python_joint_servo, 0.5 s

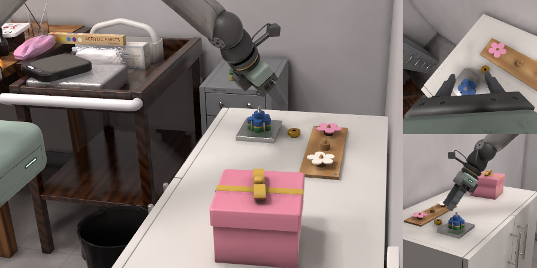R joints -61 51 -26 89 -103 -22 -60, 540 502 91, 35 46 -81, 68 -73 -12, 69. Torso joints 531. Camera 778 -790 578, -28 87 -40, 96 28 -5
arm.servo_j([-1.062, 0.887, -0.452, 1.555, -1.789, -0.378, -1.043])
arm.gripper.move(0.069)
torso.move(0.531)

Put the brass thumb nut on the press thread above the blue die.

arm.servo_j([-1.141, 1.208, -0.895, 1.078, -2.099, -0.974, -0.157])
